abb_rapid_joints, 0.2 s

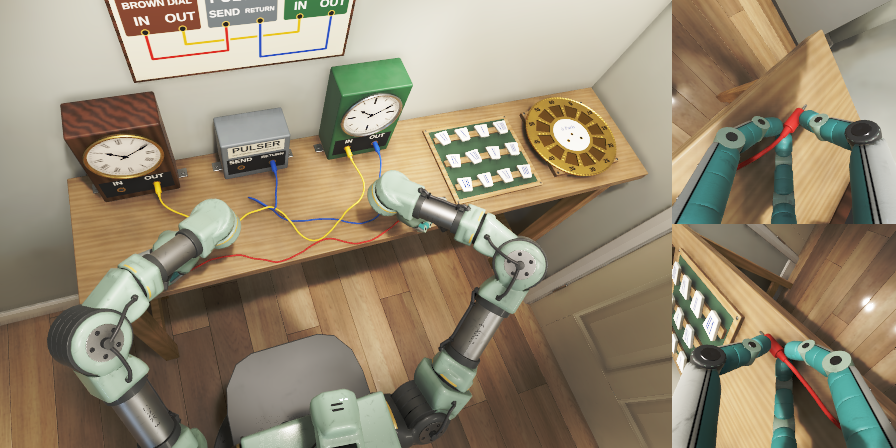R joints 144 38 -137 103 -131 132 84, 456 -415 23, 1 -66 -75, 0 75 -66, 13, tips 0 -23 147, 8 5 147, -9 5 147. L joints 137 18 -127 96 -118 132 94, 481 247 24, 5 65 -76, 6 76 65, 14, tips 0 26 147, 8 -5 147, -9 -5 147. Torso joints 57. Base. Camera 87 99 995, 37 -26 -89, -30 -94 14
T_ROB_R: MoveAbsJ [144.1,38.5,-137.1,103.3,-131.2,132.5,83.6], vmax, fine, tool0;
T_ROB_R: g_MoveTo 12.8;
T_ROB_R: Set_thumb [0.0,-23.4,146.9];
T_ROB_R: Set_index [8.4,4.5,147.0];
T_ROB_R: Set_middle [-8.9,5.2,147.0];
T_ROB_L: MoveAbsJ [137.4,17.8,-127.3,95.9,-118.5,131.9,93.7], vmax, fine, tool0;
T_ROB_L: g_MoveTo 14.5;
T_ROB_L: Set_thumb [0.0,25.8,146.8];
T_ROB_L: Set_index [8.3,-5.4,147.1];
T_ROB_L: Set_middle [-8.5,-5.3,147.1];
Set_torso [56.7];
Set_base [0.0,0.0,0.0];

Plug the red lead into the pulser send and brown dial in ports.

T_ROB_R: MoveAbsJ [144.2,38.4,-137.1,103.1,-131.1,132.5,83.4], vmax, fine, tool0;
T_ROB_R: g_MoveTo 9.3;
T_ROB_R: Set_thumb [0.0,-17.4,146.9];
T_ROB_R: Set_index [8.3,4.6,146.9];
T_ROB_R: Set_middle [-8.9,5.1,146.9];
T_ROB_L: MoveAbsJ [137.6,17.8,-127.3,95.9,-118.4,132.0,93.6], vmax, fine, tool0;
T_ROB_L: g_MoveTo 11.2;
T_ROB_L: Set_thumb [0.0,20.4,146.7];
T_ROB_L: Set_index [8.3,-5.4,147.0];
T_ROB_L: Set_middle [-7.7,-4.8,146.9];
Set_base [0.2,0.0,0.0];
